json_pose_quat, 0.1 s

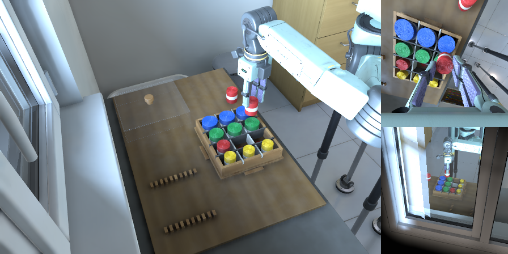R 538 -103 148, 1 0 -100, -96 -28 0, 37. Base. Camera 950 540 781, -22 -68 -70, -93 37 -7
{"arm": {"position": [0.538, -0.103, 0.148], "rotation": [0.000, 0.799, -0.601, 0.004], "gripper": 0.037}, "base": [0.000, 0.000, 0.000]}

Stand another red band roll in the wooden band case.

{"arm": {"position": [0.544, -0.056, 0.147], "rotation": [0.002, 0.788, -0.615, -0.001], "gripper": 0.028}}
